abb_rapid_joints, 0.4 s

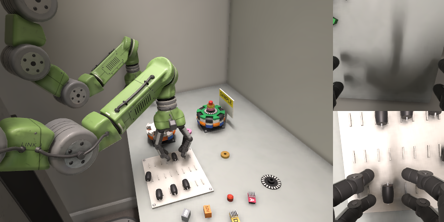R joints -35 -18 58 66 105 151 -29, 395 -34 48, -1 -24 -97, -100 5 0, 33, tips 18 -25 146, 18 24 147, -18 25 146, -18 -25 146. L joints 37 -25 46 91 122 146 87, 335 390 41, 0 0 -100, -100 -5 0, 122, tips 18 69 147, 18 -69 147, -18 -68 147, -18 69 147. Torso joints 723. Base. Camera 293 -544 513, 15 85 -51, 97 -24 -10
T_ROB_R: MoveAbsJ [-35.2,-17.9,57.6,66.4,105.0,151.3,-29.0], vmax, fine, tool0;
T_ROB_R: g_MoveTo 33.0;
T_ROB_R: Set_thumb [18.3,-24.7,146.4];
T_ROB_R: Set_index [18.4,24.2,146.8];
T_ROB_R: Set_middle [-18.4,24.7,146.3];
T_ROB_R: Set_ring [-18.4,-24.8,146.3];
T_ROB_L: MoveAbsJ [37.2,-25.3,46.4,90.7,122.0,145.7,87.2], vmax, fine, tool0;
T_ROB_L: g_MoveTo 122.5;
T_ROB_L: Set_thumb [18.4,69.3,146.9];
T_ROB_L: Set_index [18.4,-69.2,146.6];
T_ROB_L: Set_middle [-18.4,-68.3,146.7];
T_ROB_L: Set_ring [-18.4,69.1,146.6];
Set_torso [723.0];
Set_base [0.0,0.0,0.0];

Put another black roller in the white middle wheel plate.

T_ROB_R: MoveAbsJ [-35.3,-16.9,55.3,66.9,106.2,149.9,-27.7], vmax, fine, tool0;
T_ROB_R: g_MoveTo 30.1;
T_ROB_R: Set_thumb [18.3,-22.7,146.4];
T_ROB_R: Set_index [18.4,21.3,146.8];
T_ROB_R: Set_middle [-18.4,22.7,146.3];
T_ROB_R: Set_ring [-18.4,-22.8,146.3];
T_ROB_L: g_MoveTo 121.8;
T_ROB_L: Set_thumb [18.4,68.4,147.3];
T_ROB_L: Set_index [18.4,-68.4,146.5];
T_ROB_L: Set_middle [-18.4,-68.6,146.6];
T_ROB_L: Set_ring [-18.4,69.2,146.6];
Set_base [-0.1,0.0,0.0];
